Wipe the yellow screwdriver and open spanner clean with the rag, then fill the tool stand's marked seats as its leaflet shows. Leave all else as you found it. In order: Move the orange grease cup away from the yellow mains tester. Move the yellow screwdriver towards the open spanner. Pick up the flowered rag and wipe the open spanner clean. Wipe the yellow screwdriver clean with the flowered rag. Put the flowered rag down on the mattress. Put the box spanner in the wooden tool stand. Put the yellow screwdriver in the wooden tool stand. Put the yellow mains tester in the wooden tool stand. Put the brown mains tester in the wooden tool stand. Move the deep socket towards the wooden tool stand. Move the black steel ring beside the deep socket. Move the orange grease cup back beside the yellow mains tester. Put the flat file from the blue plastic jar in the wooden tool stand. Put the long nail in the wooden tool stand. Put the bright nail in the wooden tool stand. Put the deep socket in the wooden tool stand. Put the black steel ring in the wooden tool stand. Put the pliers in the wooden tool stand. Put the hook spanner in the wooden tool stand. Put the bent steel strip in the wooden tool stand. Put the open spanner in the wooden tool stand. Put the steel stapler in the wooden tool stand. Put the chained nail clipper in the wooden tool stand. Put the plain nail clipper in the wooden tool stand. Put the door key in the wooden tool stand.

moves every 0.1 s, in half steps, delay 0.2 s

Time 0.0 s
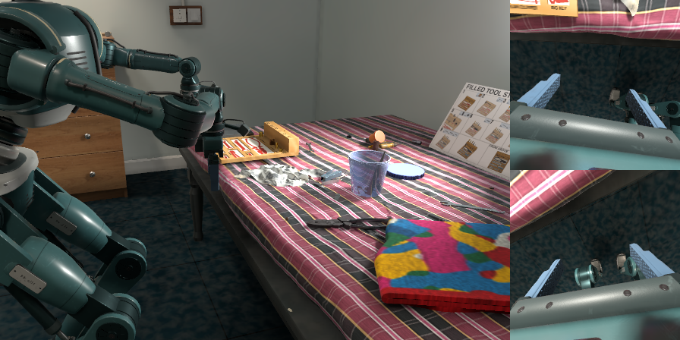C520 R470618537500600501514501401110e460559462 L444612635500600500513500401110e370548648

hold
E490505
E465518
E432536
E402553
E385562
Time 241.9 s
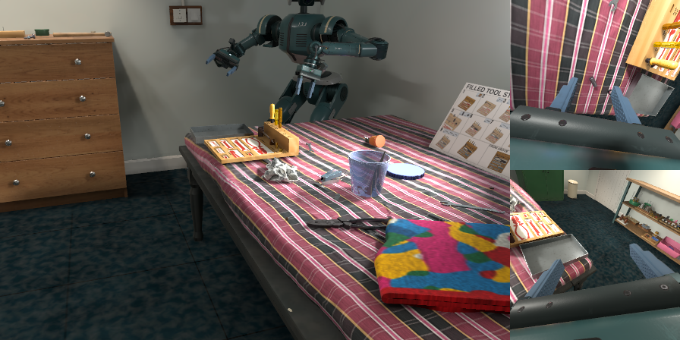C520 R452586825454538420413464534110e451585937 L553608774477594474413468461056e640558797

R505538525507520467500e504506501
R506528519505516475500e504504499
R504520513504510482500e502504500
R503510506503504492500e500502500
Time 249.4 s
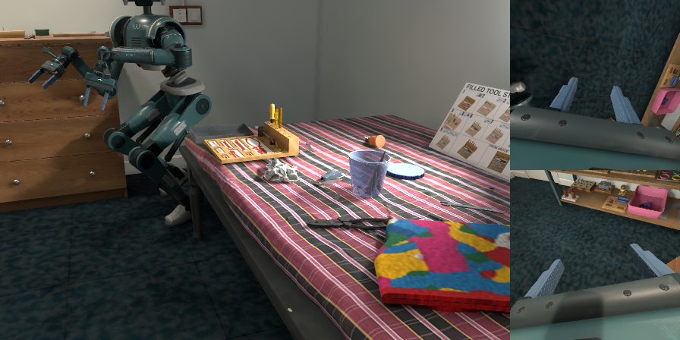C520 R240596782445557439422489561110e296617864 L329608708473594479408469477056e419558716

B568500500
B567501500
B564501500
B560500500
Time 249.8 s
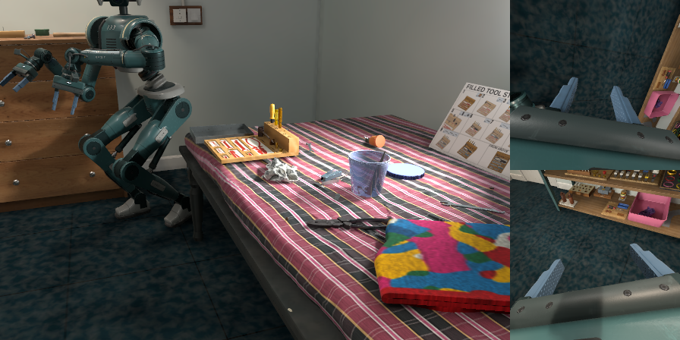C520 R217596763445557439422489561110e273617844 L305608689473594479408469477056e395558697

B556500500
B550500500
B544500500
B537500500
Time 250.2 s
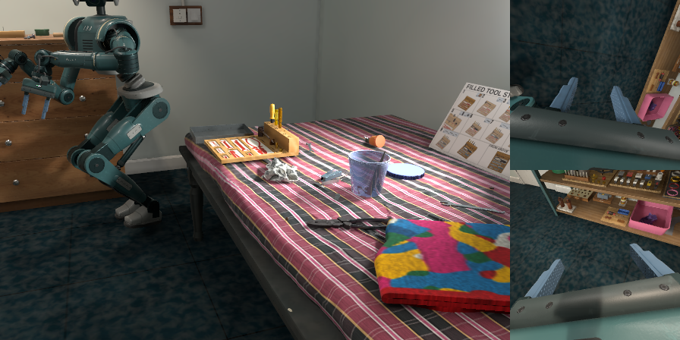C520 R197597747445557439422489561110e253617829 L285608673473594479408469477056e376558681

B529501500
B520501500
B512500500
B504500501
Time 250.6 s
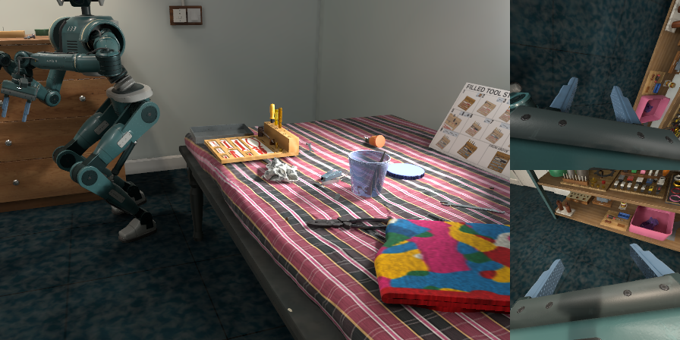C520 R188596739445557439422489561110e244617821 L276608665473594479408469477056e367558674

B502500506
B506501514
B511502522
B515502530
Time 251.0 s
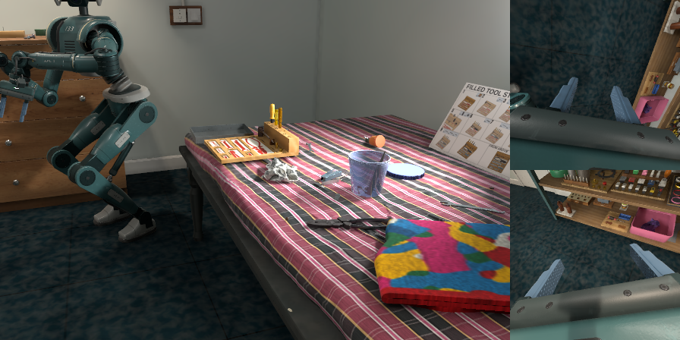C520 R187596736445557438421489560110e242617819 L276608663473594478408468476056e365558672

B518503538
B522504546
B525505553
B528505559
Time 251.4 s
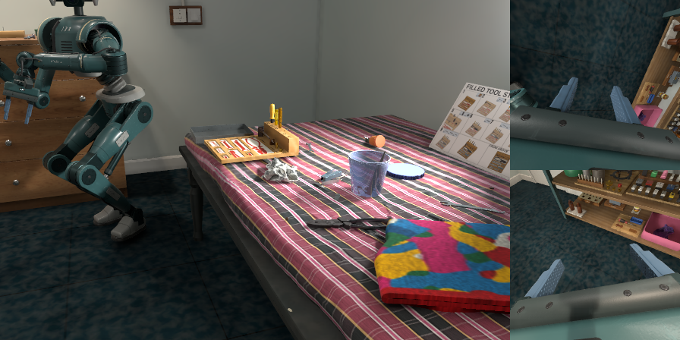C520 R190596715453557432414489550110e234617803 L287608653476594475412468465056e375558673

B530506564
B532507569
B533507573
B535508576
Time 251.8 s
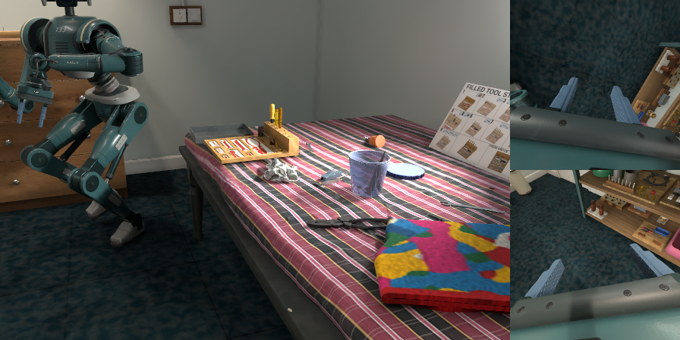C520 R200596681467557425406489533110e226617777 L307608640481594471420468448056e390558677

B536508579
B537508581
B538508581
B538508580
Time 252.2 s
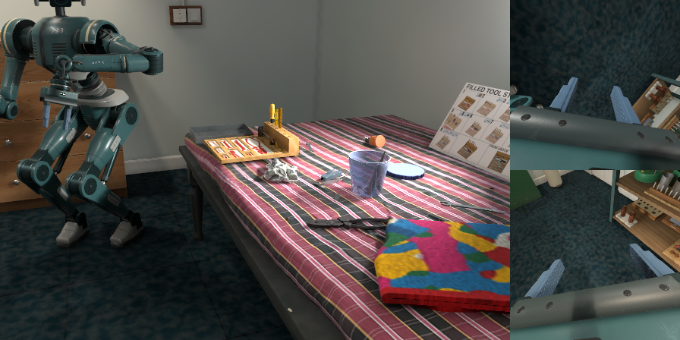C520 R218596648484557419401489512110e224617752 L332608631488594468433468433056e403558683

B537508579
B535508578
B534508575
B533507571
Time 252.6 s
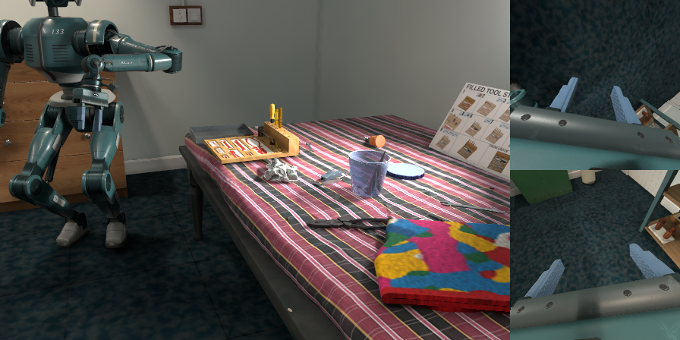C520 R248596616504557418401489488110e228617717 L362608626496594466451468418056e419558694

B530506566
B528506561
B525505555
B522504548
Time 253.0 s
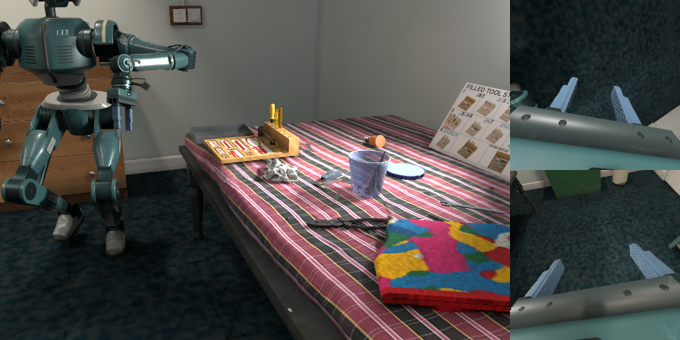C520 R283596592523557421407489465110e242617683 L392608630504594466472468409056e432558711

B519503540
B516503533
B512502525
B508501517
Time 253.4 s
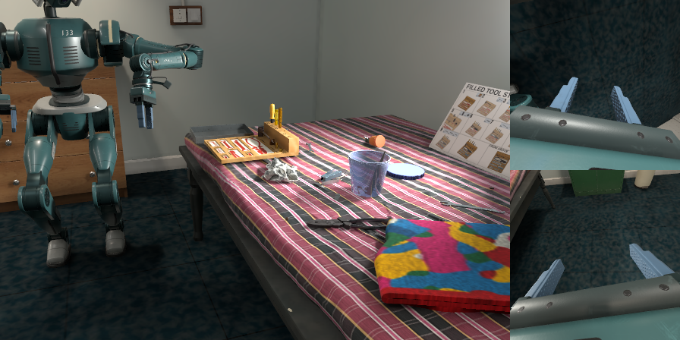C520 R303596584532557424412489454110e250617670 L406608634508594467483468407056e436558718

B504500509
B503500503
B508500502
B516500504
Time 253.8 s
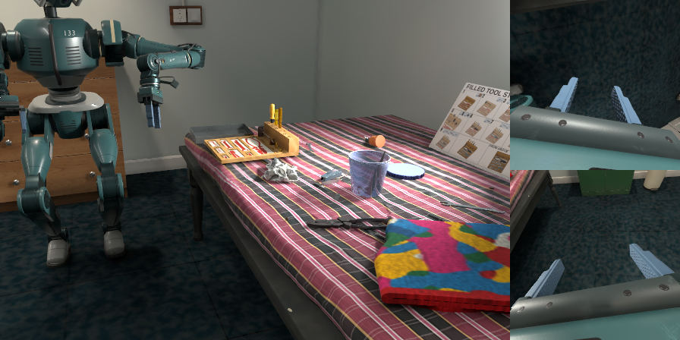C520 R310596581536557426414489450110e255617663 L411608635510594467487468406056e438558722

B525499506
B532499509
B539499511
B546499513
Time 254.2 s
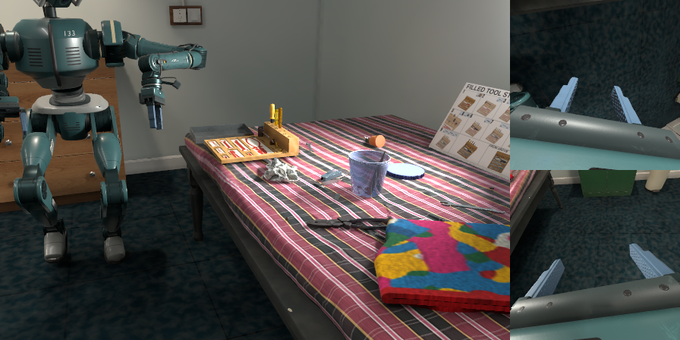C520 R315596572537557427415489449110e259617653 L415608628510594467489468406056e440558715

B552498514
B557498515
B561498516
B565499518
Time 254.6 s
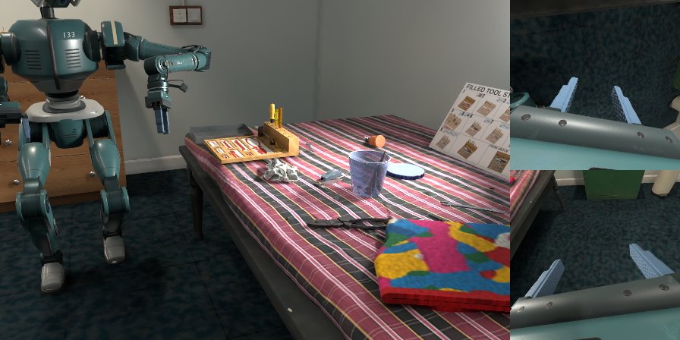C520 R328596551540557428417489445110e268617630 L425608611512594468493468405056e446558699

B567499519
B568499519
B569498519
B569498519
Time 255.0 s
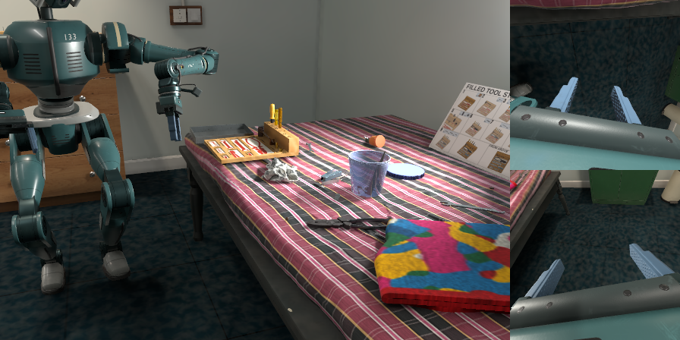C520 R346596524544557431420489441110e281617599 L440608590513594469498468405056e456558679

B569498519
B566499518
B563499517
B559498516
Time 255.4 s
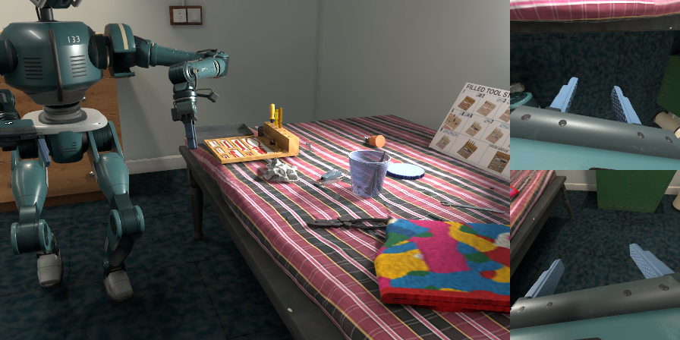C520 R365596498548557433424489436110e297617569 L455608569515594469504469405056e466558659

B554498515
B548499513
B542499511
B536499510
